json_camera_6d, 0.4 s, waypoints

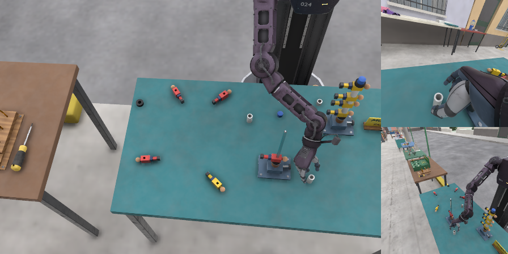R 430 171 1376, 39 71 59, -75 61 -24, 35, tips 13 6 104, 12 72 106, 6 37 62, -8 34 55, -18 33 50. Base. Camera 1394, -8 -45 -89
{"arm": {"position": [0.430, 0.171, 1.376], "rotation": [0.534, 0.349, -0.770, -0.753, 0.611, -0.244], "gripper": 0.035, "thumb": [0.013, 0.006, 0.104], "index": [0.012, 0.072, 0.106], "middle": [0.006, 0.037, 0.062], "ring": [-0.008, 0.034, 0.055], "little": [-0.018, 0.033, 0.050]}, "base": [0.000, 0.000, 0.000]}

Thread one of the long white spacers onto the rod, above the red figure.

{"arm": {"position": [0.432, 0.177, 1.387], "rotation": [0.534, 0.349, -0.770, -0.752, 0.612, -0.245], "gripper": 0.022, "thumb": [0.013, 0.021, 0.105], "index": [0.012, 0.061, 0.106], "middle": [0.006, 0.036, 0.062], "ring": [-0.009, 0.034, 0.055], "little": [-0.017, 0.033, 0.049]}, "base": [0.000, 0.000, 0.000]}
